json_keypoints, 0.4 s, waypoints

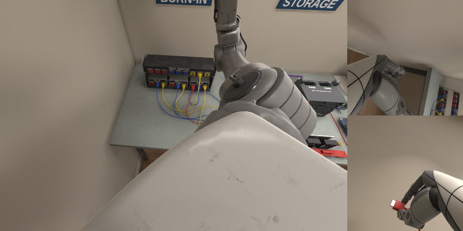R 450 -667 740, 73 -52 -44, -2 -66 75, 4, tips 17 37 133, 18 67 134, 7 49 68, -12 46 60. L 206 227 51, 33 -93 15, -67 -11 74, 104, tips 9 10 133, 25 -112 135, 6 -113 135, -11 -113 131. Base. Head -47 59. Camera 99 -50 751, 36 -38 -85, -73 -69 0
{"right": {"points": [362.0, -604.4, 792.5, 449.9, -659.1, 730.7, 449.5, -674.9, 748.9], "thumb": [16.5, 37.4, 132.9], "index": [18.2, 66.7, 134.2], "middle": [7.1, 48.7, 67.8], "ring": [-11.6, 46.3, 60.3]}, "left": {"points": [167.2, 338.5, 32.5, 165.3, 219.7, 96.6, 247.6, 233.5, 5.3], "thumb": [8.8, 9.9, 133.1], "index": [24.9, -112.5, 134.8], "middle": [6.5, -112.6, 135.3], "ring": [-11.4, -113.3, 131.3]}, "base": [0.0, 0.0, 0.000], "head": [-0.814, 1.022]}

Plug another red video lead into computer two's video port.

{"right": {"points": [432.3, -547.3, 801.0, 531.5, -566.5, 735.6, 537.9, -577.1, 751.4], "thumb": [18.5, 69.4, 117.8], "index": [23.0, 33.8, 117.7], "middle": [7.0, 48.1, 68.1], "ring": [-11.6, 46.3, 60.2]}, "left": {"points": [167.0, 338.3, 32.5, 165.0, 219.5, 96.7, 247.4, 233.2, 5.4]}, "base": [0.1, 0.0, 0.000]}
